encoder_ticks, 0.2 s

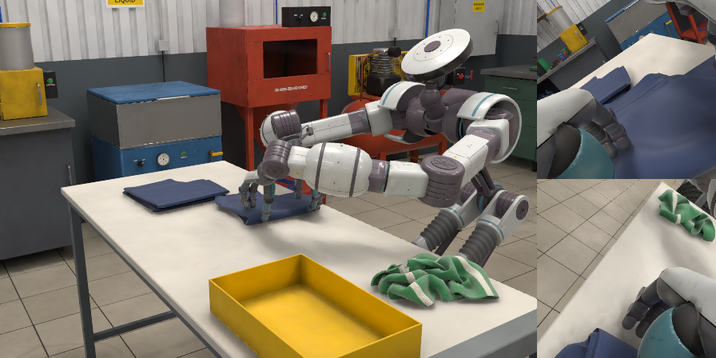R joints 110 36 -61 105 93 -86 -25, 694 -33 46, -2 -16 -99, -1 99 -16, 66, tips 21 15 153, 30 101 154, 6 101 155. L joints 120 26 -75 70 115 -66 -52, 874 -40 46, -1 -18 -98, -1 98 -18, 66, tips 21 -15 153, 30 -101 154, 6 -101 154. Torso joints 238. Base. Camera 1753 1447 658, -50 -81 -29, -85 53 -1
3298,2456,1353,3238,3101,1071,1764,66,21,15,153,30,101,154,6,101,155,3409,2339,1197,2848,3356,1294,1456,66,21,-15,153,30,-101,154,6,-101,154,238,0,0,2048

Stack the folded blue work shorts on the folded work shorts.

3288,2457,1351,3237,3092,1078,1757,66,21,14,153,29,101,154,6,101,155,3402,2339,1194,2849,3354,1301,1451,65,22,-15,153,30,-101,154,6,-101,154,238,0,0,2048
